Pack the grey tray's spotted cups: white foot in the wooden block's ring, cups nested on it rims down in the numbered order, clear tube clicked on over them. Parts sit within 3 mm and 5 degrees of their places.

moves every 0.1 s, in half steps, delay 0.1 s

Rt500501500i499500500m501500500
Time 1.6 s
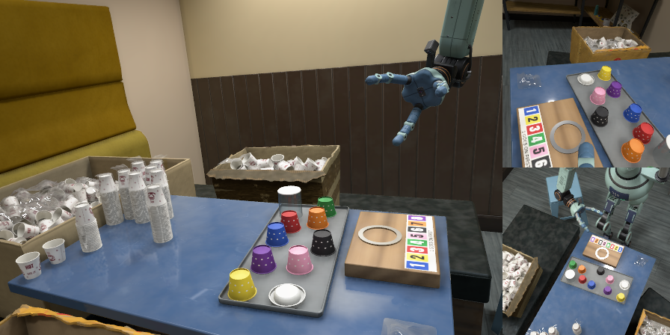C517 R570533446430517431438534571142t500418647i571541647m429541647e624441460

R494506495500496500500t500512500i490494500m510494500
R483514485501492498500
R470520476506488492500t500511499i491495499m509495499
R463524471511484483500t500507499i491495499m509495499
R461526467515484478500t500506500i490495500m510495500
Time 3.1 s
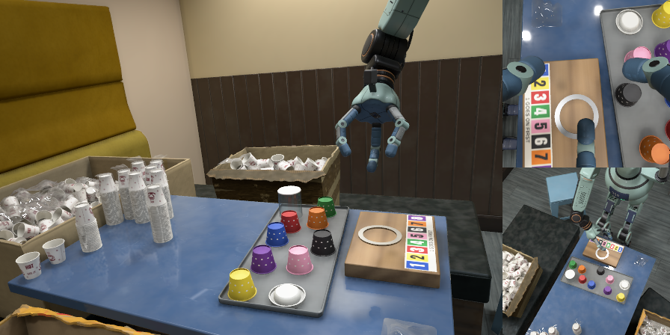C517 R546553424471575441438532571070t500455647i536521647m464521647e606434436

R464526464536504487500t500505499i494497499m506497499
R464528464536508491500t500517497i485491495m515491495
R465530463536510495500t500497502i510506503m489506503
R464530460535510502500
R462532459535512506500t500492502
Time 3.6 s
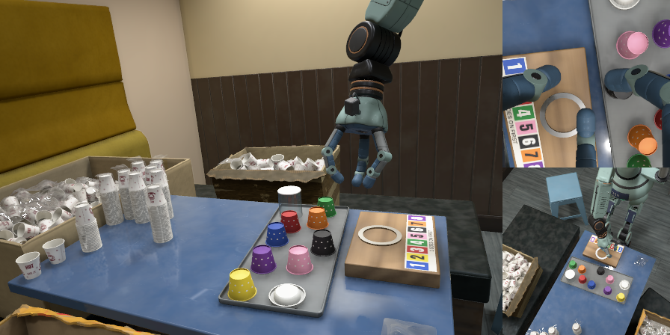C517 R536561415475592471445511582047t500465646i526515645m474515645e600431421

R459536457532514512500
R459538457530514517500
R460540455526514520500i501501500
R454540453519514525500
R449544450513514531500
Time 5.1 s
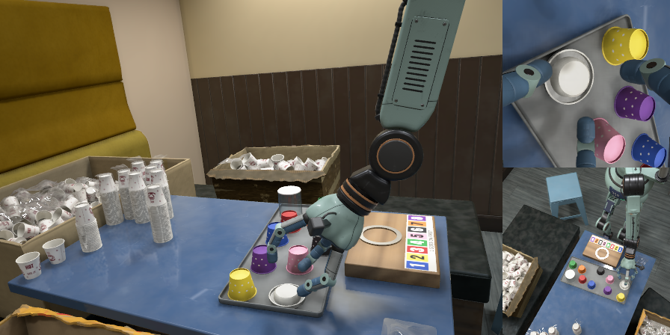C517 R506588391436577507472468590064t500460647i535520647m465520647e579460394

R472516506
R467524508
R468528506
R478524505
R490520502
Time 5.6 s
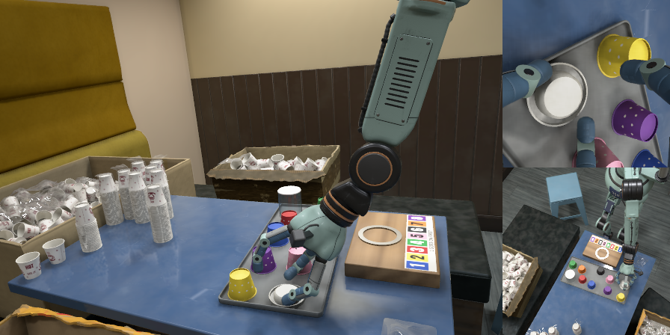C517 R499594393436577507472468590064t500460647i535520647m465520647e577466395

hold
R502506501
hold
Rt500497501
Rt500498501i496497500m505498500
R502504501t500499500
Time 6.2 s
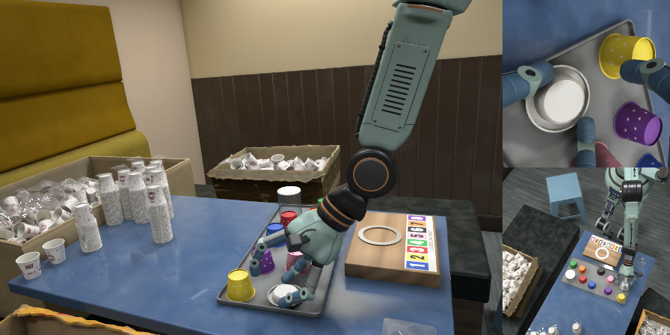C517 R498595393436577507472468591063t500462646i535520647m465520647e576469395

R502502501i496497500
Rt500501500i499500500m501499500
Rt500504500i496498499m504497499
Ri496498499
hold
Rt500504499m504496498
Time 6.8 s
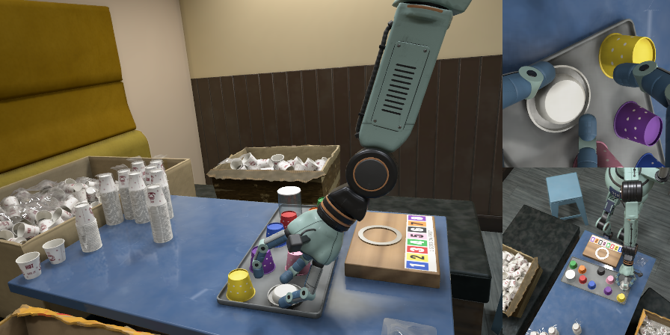C517 R498595393436577507472468590055t500463646i529517646m469520647e576469395

hold
hold
R500484500
R504464502
R512440508
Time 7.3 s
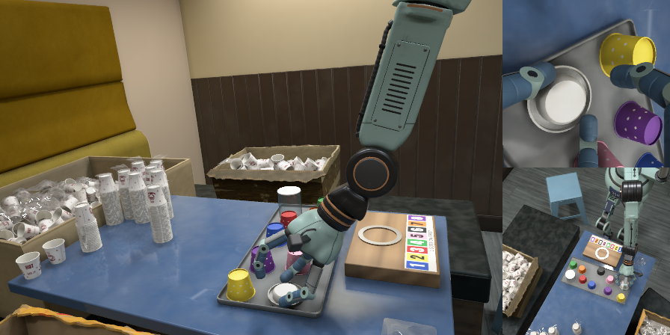C517 R498594393436577507472468590054t500463646i527516646m470520646e576468395

R526428520500502500500
R551438537500506500500
R573466552500510500500
R582488559500514500500
R587502563500516500500
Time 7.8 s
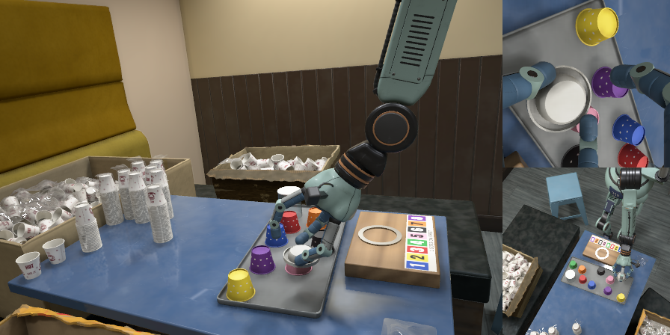C517 R509579400436576510475468591054t500463646i527516646m470520646e582451399

R588508562500516500500
R588508562501516498500
R590506562501516498500
R586508561500516500500
R577510556500512500500
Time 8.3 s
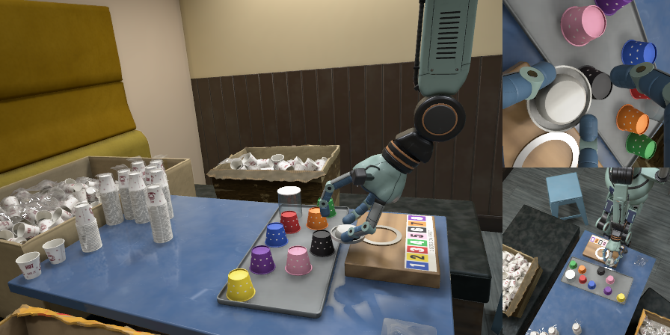C517 R533580418438577519489468594054t500463646i527516646m470520646e586446409

R567510549501508498500
R550514534
R530516520
R513510509502502501500
R503502504
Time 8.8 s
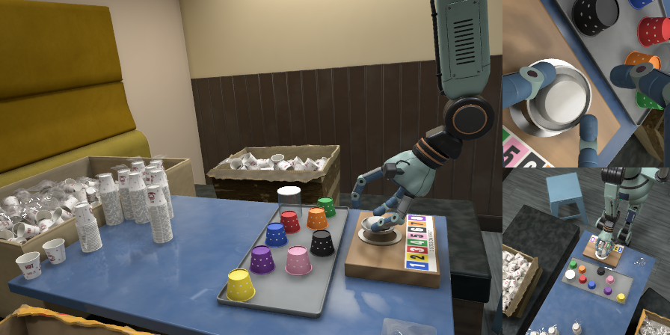C517 R549583429440577522495468595054t500463646i527516646m470520646e587448418

hold
hold
R499506502496500496500
R499512502492500494500
R499516502494500495500
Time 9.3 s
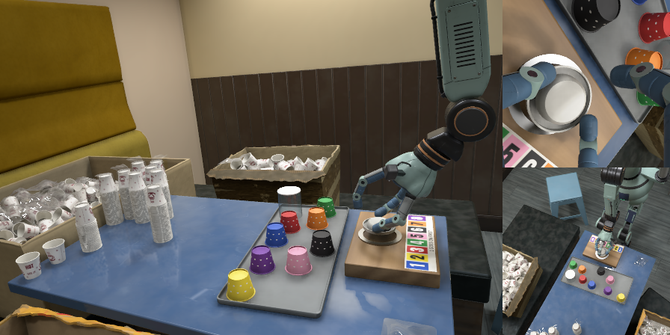C517 R549584429441577523495469595054t500463646i527516646m470520646e587449419

R500518500
R501518498498500499500
R500514500
R500506500
hold
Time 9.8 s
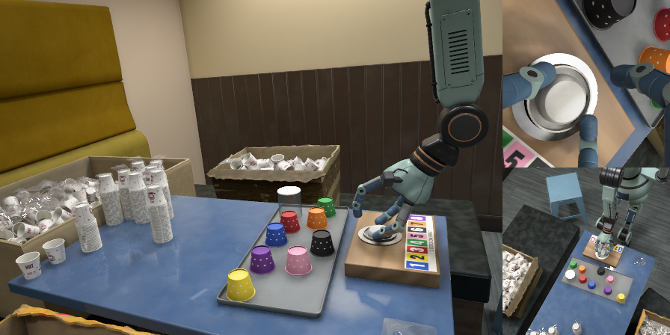C517 R549589429443579520495472596054t500463646i527516646m470520646e586452420

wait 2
R499500502t500502500
R497498501t500499500i504502500m499498500
R497498501t500496500i508505501m495500500
R497496501t500495500i509505501m494501501
R497494501m494502501
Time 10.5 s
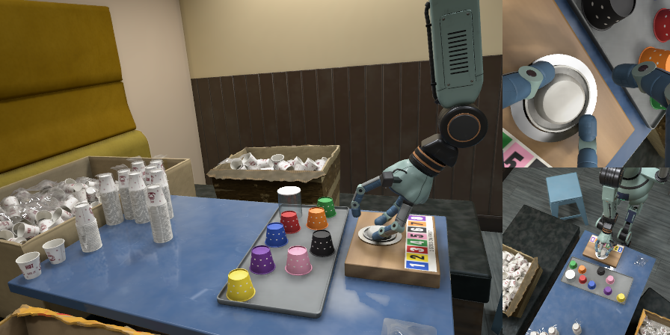C517 R549589430443579520495472596057t500461646i530517646m469519646e586452420

R497490501
R490484502m499501500
R479478503
R454478506502506501500
R429480507502516501500
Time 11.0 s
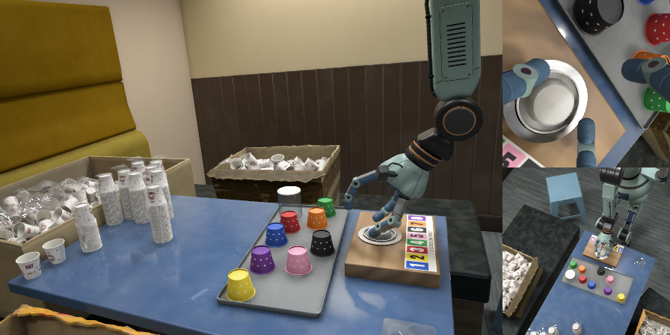C517 R547585430443579520495472596068t500458646i536521647m464521647e588448420

R418484508502524501500
R418484508504532502500
R422486508504534502500
R425488507504534502500
R424490509505534503500
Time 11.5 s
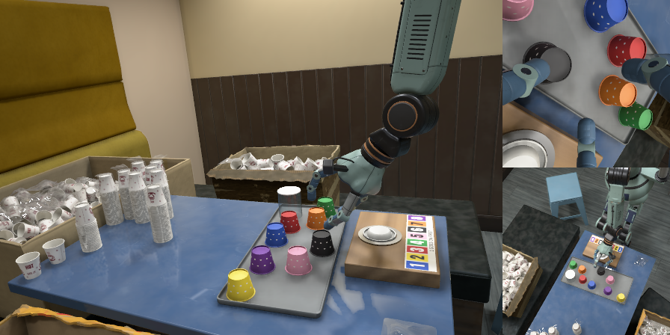C517 R526580433448578535518470594068t500458646i536521647m464521647e585449411

R423494511505534503500
R428502515504530502500
R435510519502522501500
R456518521
R478520518
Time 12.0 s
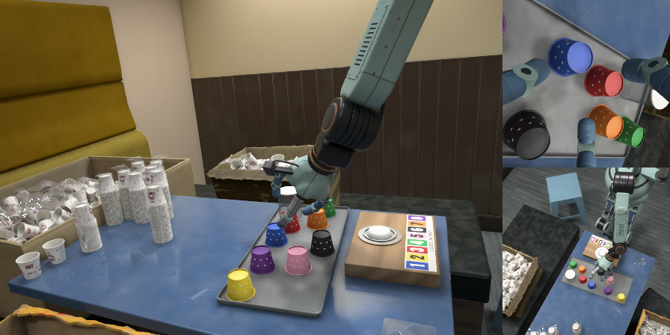C517 R507580437459576550543467584068t500458646i536521647m464521647e580459405

R492512512
hold
R500500500
R500500500500502500500
hold
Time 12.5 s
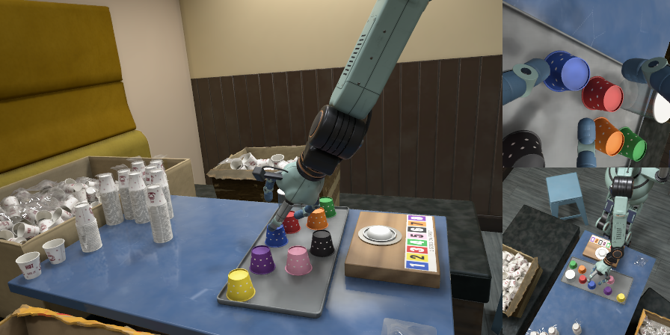C517 R503583439460576551544467584068t500458646i536521647m464521647e578464406

hold
R489512513499500502500t500506500i495497500m505497500
R479526523t500512500i490494500m510494500
R479534525
R482534518502498501500t500503500i495497499m505497499
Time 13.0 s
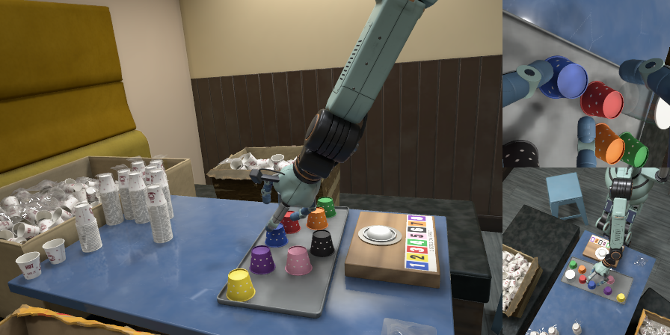C517 R501586442460576551545468583059t500463647i533519647m467519647e577467408

R488526510t500503500i497499500m503498500
R496514504t500503499i496498499m504497499
Rt500502500i499500500m501499500
Rt500503499i496498499m504498499
R500502500
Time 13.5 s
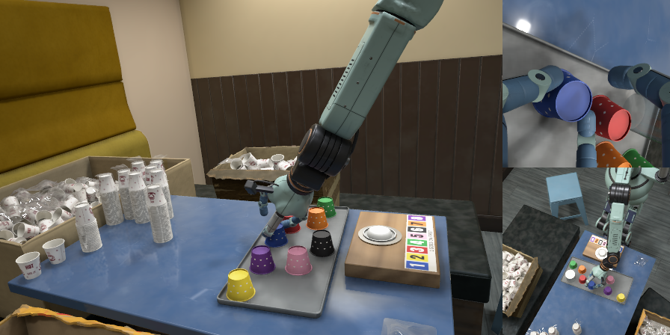C517 R499591445459576551544467584044t500470646i525515646m474515646e576474409

R500498500i497498499m504497499
R500486500t500503500
R503468499
R510448498
R521432495500498500500t500502499m501497499
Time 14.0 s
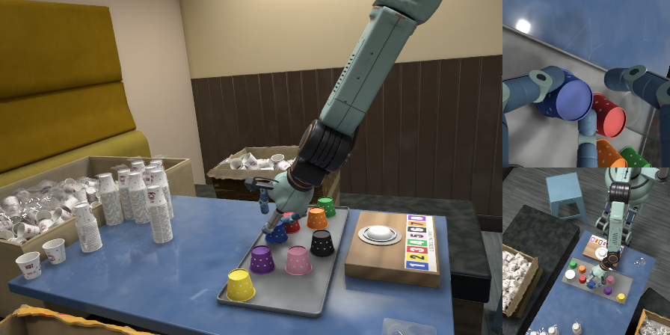C517 R499588445459576551544467584040t500471646i522513645m476515646e577471409

R547440486500492500500t500501500i501500501m500497500
R574456481500486500500i501501501m500498500
R589478477500482500500m500498500
R596498474501480498500t500501500i501501501m500499500
R598508473499478497500
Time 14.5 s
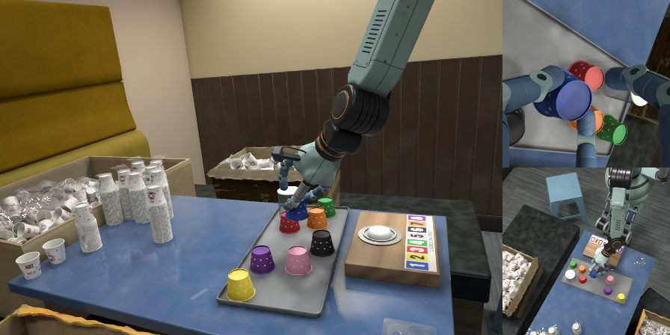C517 R513575441454575547536467587041t500470647i523514646m475514647e584451409

R596508474498478499500
R596508474500480500500i501500500
R593508475501482498500
R583510477501486498500
R565510481500490500500
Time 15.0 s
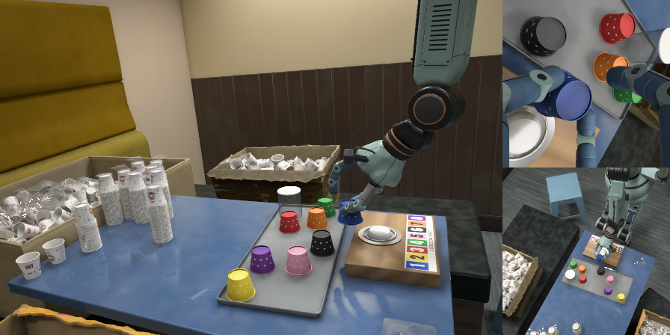C517 R540576433446575537518467593042t500470647i524514647m475514647e588443412

R546512487
R529514492
R513510495
hold
R500500500
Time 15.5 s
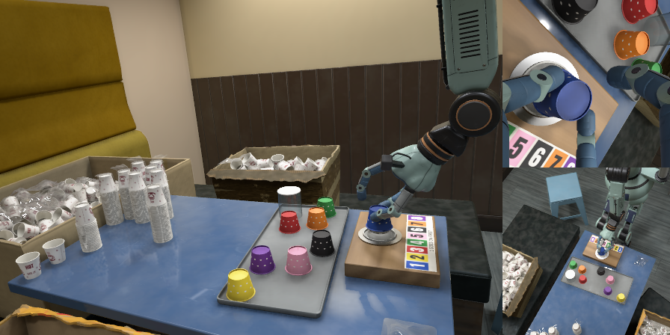C517 R551579430444575534514467594042t500470647i525514647m475514647e587445412

hold
R500502500m501500500
R500512500
R498522499
R498522499m500499500
R500516500
R502510501
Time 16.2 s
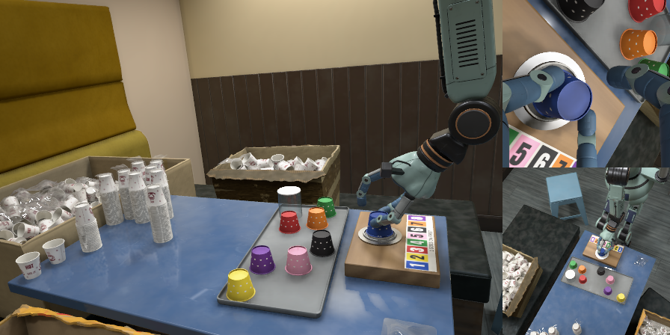C517 R551583429444575534514467594042t500470647i525514647m475515647e586449413

hold
R500500500
hold
Rt500500499
R500502500t500500499
Rt500499500i501501500m499501500
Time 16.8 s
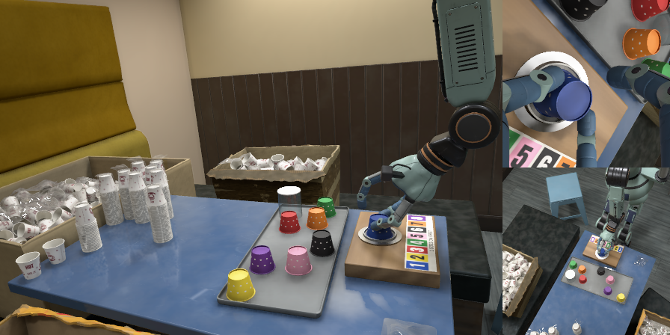C517 R551584429444575534514467594042t500470647i525514647m474515647e585450413

Rt500497501i503502500m497502500
Rt500495501i505503500m495503500
Rt500488500i511506500m489506500
R498494499
R496482498i507504500
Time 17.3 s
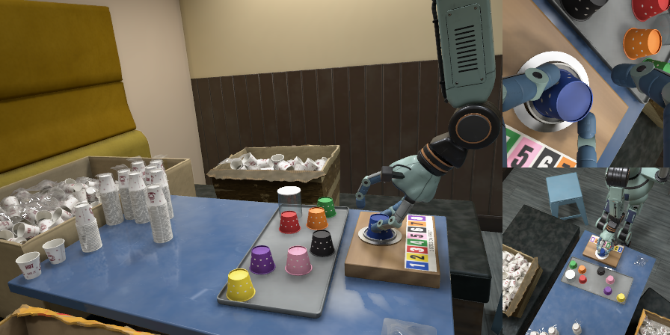C517 R551584429444575534514467594054t500464647i530517647m470518647e585450413

R492472494500498500500t500498500m498501500
R471468481
R445472466
R426482456500496500500
R418494450500494500500
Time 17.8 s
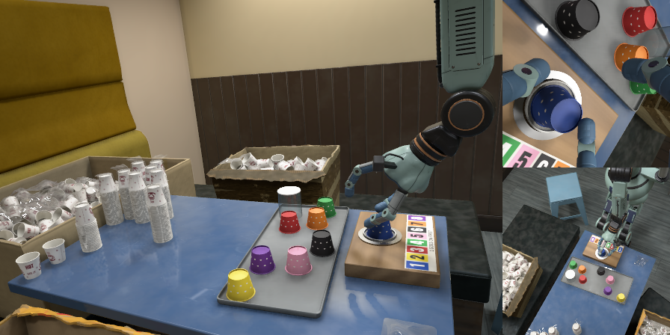C517 R544578425444575534513467594068t500458647i536521647m464521647e587444408

R416500449500492500500
R416500449500492500500
R414500448500490500500
R416502449500490500500
R416500449499490502500
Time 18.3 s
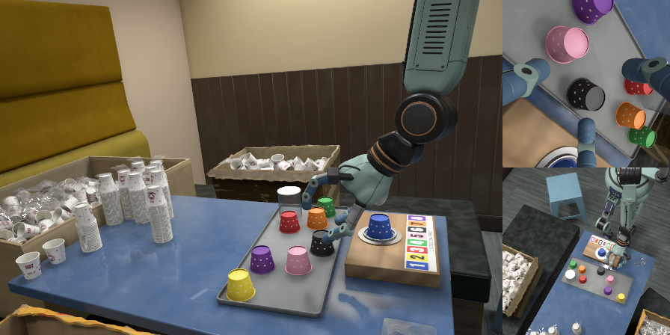C517 R521577411442576530506467594068t500458647i537521647m464521647e584447398

R414500448499490502500
R413502450499492502500
R416508454499492502500
R422514464
R436520477500496500500
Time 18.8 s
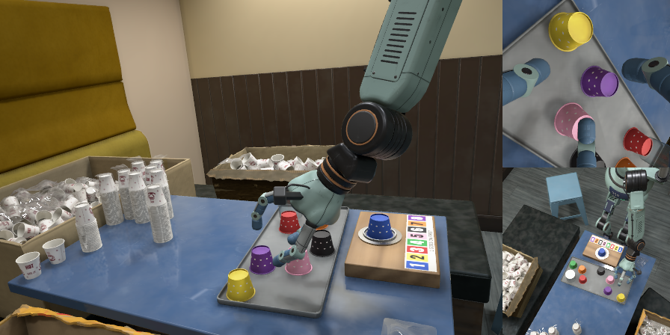C517 R498578397439575526499467594068t500458647i537521647m464521647e580456391

R454522493
R472520502
R487512505
hold
hold
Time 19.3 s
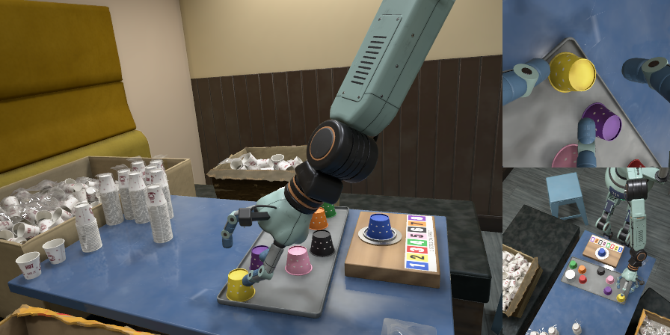C517 R487583395439575525497467594068t500458647i537521647m464521647e577466390

hold
R484512510501500503500t500512500i489494500m510494500
R467526517t500504499i496498499m505497499
R466534519t500504500i497498500
R472532515499502502500t500505500i495497500m505497500
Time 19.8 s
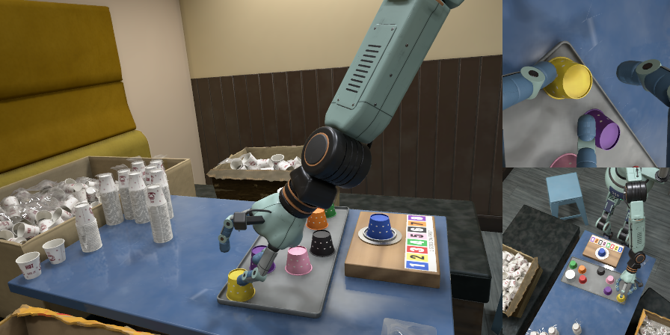C517 R483586397438575525497466594055t500465647i531518647m469518647e575471391

R482524509t500505500i496498500m504497500
R492514503t500505500i496498500
Rt500503499i497498499m503498499
Rt500504499i495497499m504498499
hold
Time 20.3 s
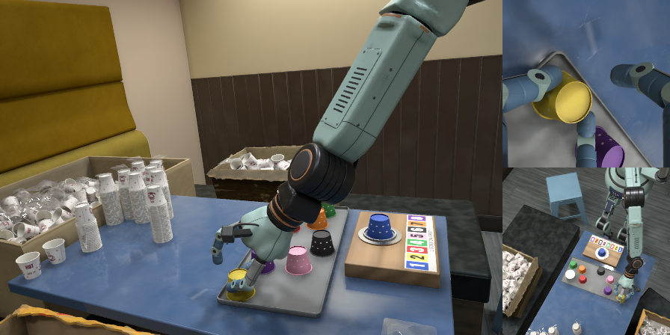C517 R479591399438574525499467594046t500469647i527516646m473516646e574478391

R500498500m503497499
R500484500t500503499m503497499
R502466501
R505442503
R515426505t500502500m502497499
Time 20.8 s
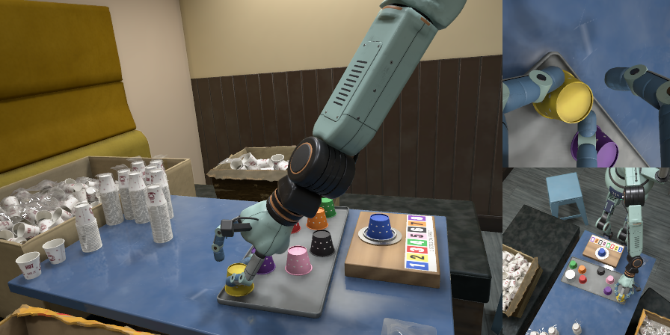C517 R479587399438574525499467594041t500471646i523513646m475515646e575475392

R538424514
R564436525501500498500m501497500
R583464535t500501500i501501500m500498500
R591486541
R596498541i502501501
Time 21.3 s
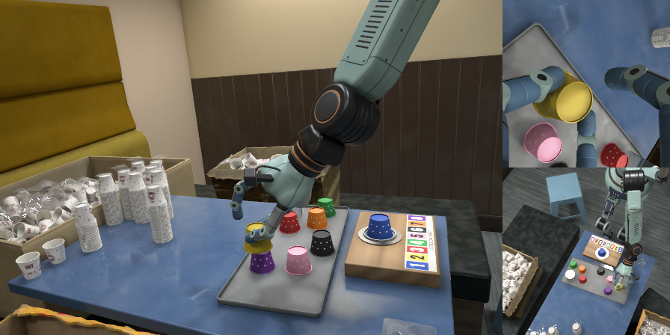C517 R492571404438574525498467594041t500471646i523513646m474515646e581454395

R596502541
R596502541t500501500m500499500
R596500541
R596500541
R596502541
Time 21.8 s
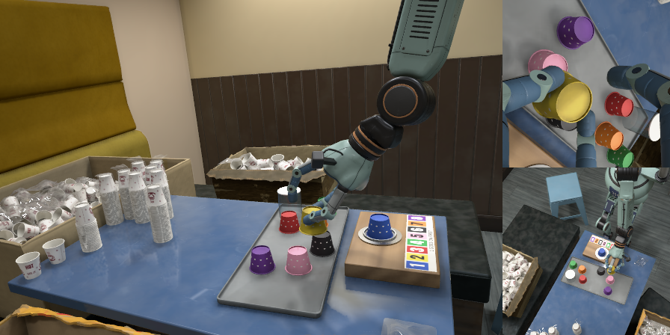C517 R518570415438574525498467594043t500471647i525514647m474515647e588442403

R596502541
R590500538
R583502535m501500500
R572506531
R549510522
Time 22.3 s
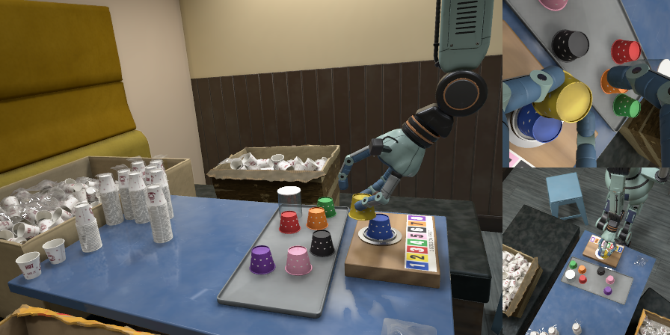C517 R543570426438574525498467594043t500471647i525514647m474515647e592437412

R531512513
R515508505
hold
hold
R498518499
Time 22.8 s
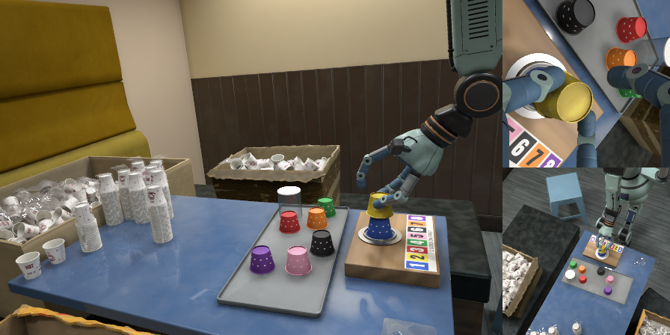C517 R551572429438574525498467594043t500471647i525514647m474516647e593439416

R498534499
R498544499
R500544500
R500534500
R500520500
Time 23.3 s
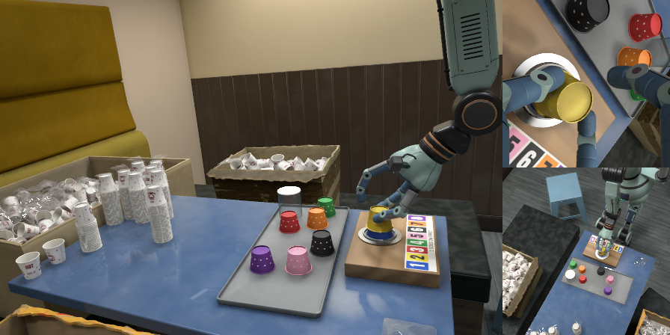C517 R550581429438574525498467594043t500471647i525514647m474516647e588447418

R500510500
hold
hold
hold
hold
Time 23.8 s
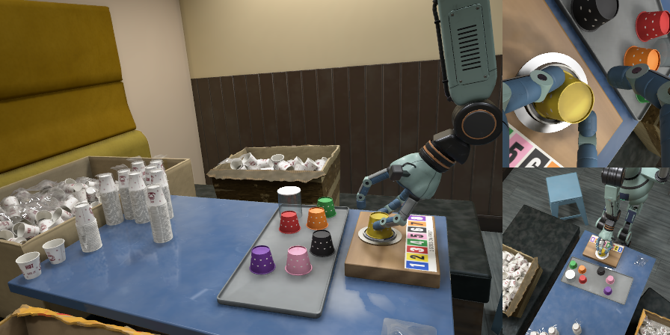C517 R551584429438574525498467594043t500471647i525514647m474516647e586450418

hold
Rt500500499m500499500
R500502500t500499500i501500500m499500500
Rt500497500i503502500m497502500
R500498500t500495500i505503500m495503500
R499494502t500487500i511507500m488506500
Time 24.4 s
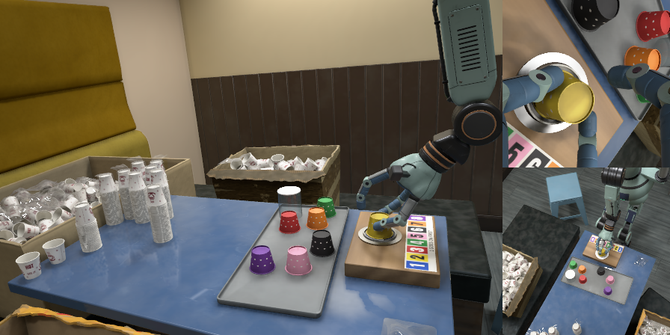C517 R551584429438574525498467594045t500469647i526515647m473517647e586450418

R496480503t500489500m491504500
R490470506t500493500i507504500
R467468526
R444472546
R428484560
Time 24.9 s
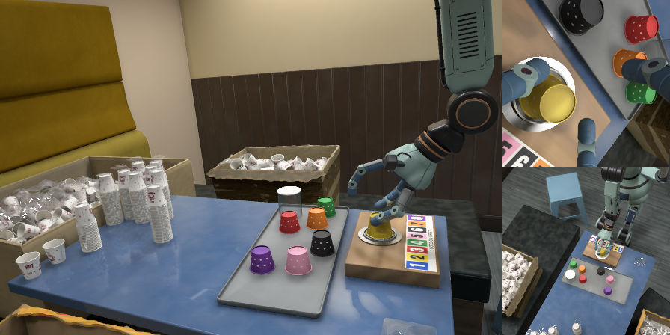C517 R547578431438574525498467594069t500458647i536521647m463522647e589445419

R421498565502500501500m500499500
R415506567
R419508565
R425514557
R435522546
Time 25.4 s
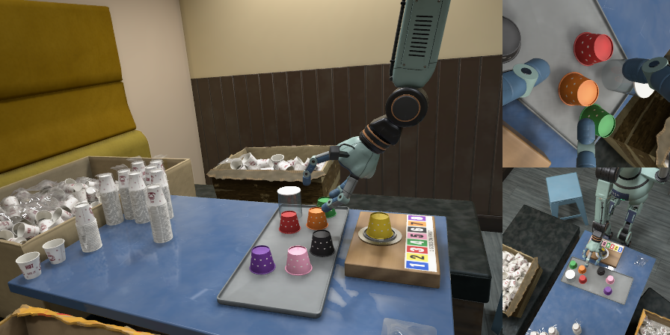C517 R526578448438574525498466594069t500458647i537521647m463521647e590448425

R453524528
R472522515
R487514507
hold
hold
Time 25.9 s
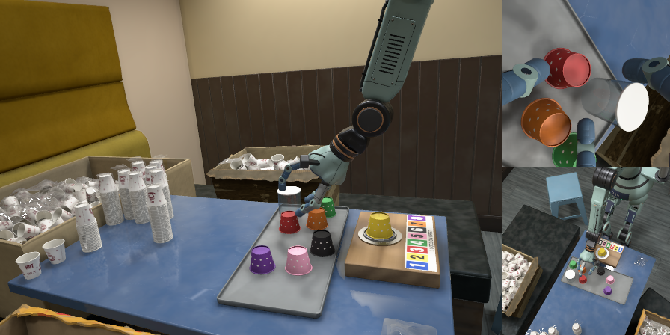C517 R514583456438574526498466594069t500458647i537521647m463521647e587457428

R482512505t500506500i495497500m506497500
R464526509t500512500i490494500m511494500
R462534510t500506500i496498500m504498500
R470534507t500504499i495497499m506497498
R482524505501500503500t500504500i496498500m504498500
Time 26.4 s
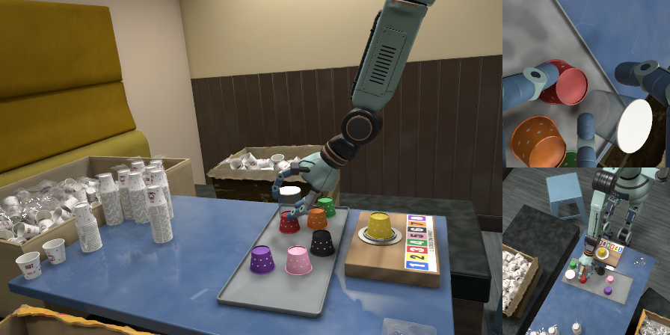C517 R508588457438574526498466594052t500466647i530517647m470517647e585463429

R493512501t500504499i496497499m505497499
R500504500i496498499m504498499
R500502500t500501500i498499500m502499500
Rt500503499i497498499m503498499
R500498500t500503500
